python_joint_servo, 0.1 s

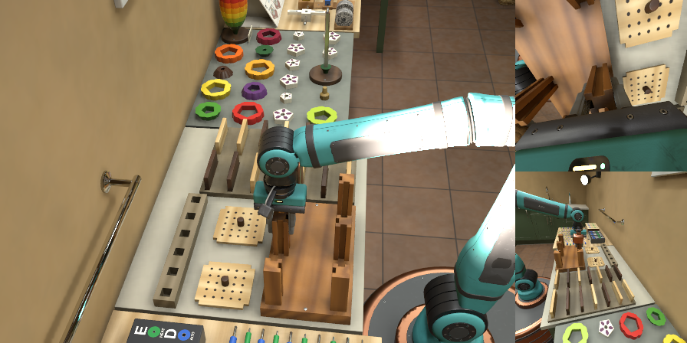R joints 21 -15 119 0 76 93, 463 -154 911, 0 0 -100, 91 -41 0, 36. Camera 723 760 1928, -17 -73 -66, -96 27 -5
arm.servo_j([0.366, -0.269, 2.085, -0.001, 1.324, 1.629])
arm.gripper.move(0.036)

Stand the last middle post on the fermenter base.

arm.servo_j([0.365, -0.269, 2.085, 0.000, 1.325, 1.631])
arm.gripper.move(0.054)
